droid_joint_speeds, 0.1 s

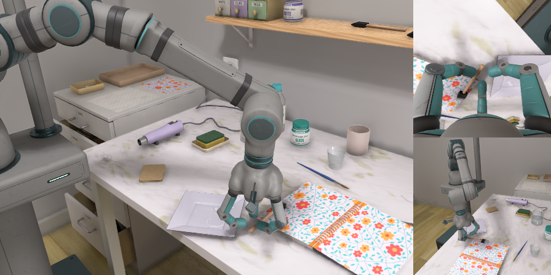R joints -43 48 15 59 7 63 -148, 529 430 26, -13 2 -99, -98 -14 13, 28, tips 0 -24 161, 21 12 161, -20 12 161. Camera 1063 -112 620, -71 56 -43, 64 77 -5

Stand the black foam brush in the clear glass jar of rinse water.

[0.00, 0.07, 0.03, -0.02, 0.00, -0.07, -0.01, 0.85, 0.000, 0.000, 0.000, 0.000, 0.000, 0.000, 0.000, 0.000, 0.000]
